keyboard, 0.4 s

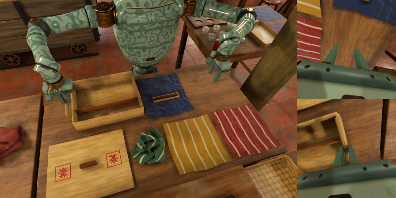R -369 672 489, 0 100 -1, -96 0 -26, 14. L 358 650 650, -1 100 0, -28 0 96, 46. Base. Camera 813, 2 80 60, 100 -3 0

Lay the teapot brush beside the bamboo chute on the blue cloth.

R> d72 r1 w18 q14 x5
